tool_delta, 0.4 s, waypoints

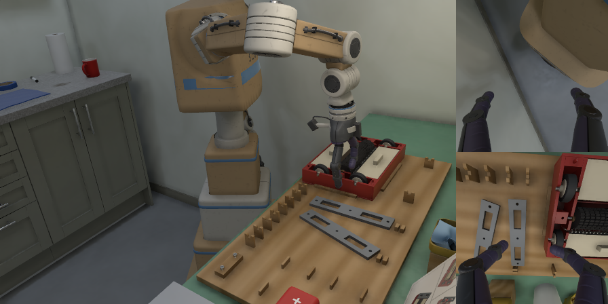R 248 485 838, 8 100 -5, 60 -1 80, 69, tips 0 -49 146, 0 36 138. L 48 946 1611, 9 100 -1, -84 7 -54, 126, tips 0 75 146, 0 -74 147. Base. Camera 1409, -4 43 90, 100 9 0

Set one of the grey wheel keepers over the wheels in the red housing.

R507464538501511502485t500513489i500497493 L500500500500500500500t500500500i500500500 B500500500
